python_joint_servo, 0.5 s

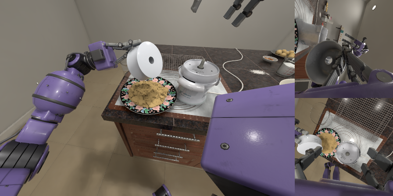R joints 83 147 -35 105 -43 87 33, 399 -443 1216, 29 7 -96, -46 -86 -20, 128. L joints 91 22 -33 76 -35 68 49, 520 -239 1132, -54 -81 25, 53 -10 84, 4. Torso joints 337. Camera 194 -47 1262, 56 -40 -72, -58 -81 0
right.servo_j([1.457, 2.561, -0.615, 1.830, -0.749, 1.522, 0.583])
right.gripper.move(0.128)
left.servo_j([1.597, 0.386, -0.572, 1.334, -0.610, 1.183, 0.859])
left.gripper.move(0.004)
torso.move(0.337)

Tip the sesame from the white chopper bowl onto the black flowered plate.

left.servo_j([1.697, 0.423, -0.593, 1.408, -0.726, 1.242, 0.728])
left.gripper.move(0.000)
